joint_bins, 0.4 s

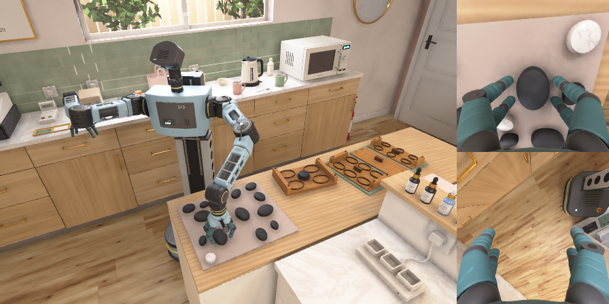R joints 98 27 84 116 83 89 -52, 79 -592 181, 0 0 -100, 0 100 0, 112, tips 19 -66 131, 19 66 131, -19 66 131, -19 -66 131. L joints 90 35 -115 60 -77 69 -39, 585 293 33, -1 0 -100, 48 -87 0, 59, tips 19 38 131, 19 -38 131, -19 -37 131, -19 38 131. Torso joints 682. Base. Camera 1317 476 916, -83 -15 -54, -15 99 -4

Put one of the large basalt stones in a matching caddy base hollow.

128 128 128 128 128 128 128 255 128 128 128 128 128 128 128 128 128 128 128 128 127 128 128 128 128 127 128 87 128 120 128 128 136 128 128 136 128 128 119 128 128 128 128 128
